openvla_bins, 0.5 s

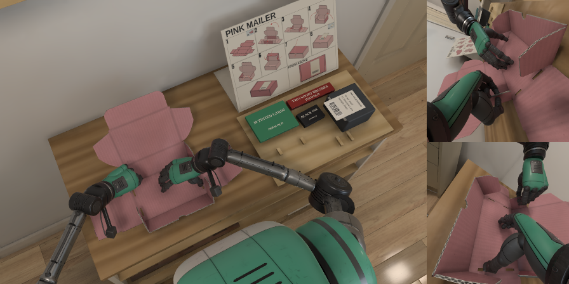R -100 139 1259, -6 44 90, -99 10 -11, 96, tips 16 -11 122, 21 105 124, 4 97 125, -12 107 122, -28 105 102. L -261 120 1224, -18 -2 98, -88 45 -16, 0, tips 17 -36 106, 19 -51 108, 7 -45 64, -9 -41 57, -21 -41 52. Base. Camera 2004, 1 -44 -90

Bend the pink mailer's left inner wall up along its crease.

128 128 128 128 128 128 248 128 128 128 128 128 128 128 136 129 128 128 128 128 128 128 129 113 101 127 129 128 44 127 139 129 126 114 128 128 130 132 128 128 131 128 129 131 128 128 128
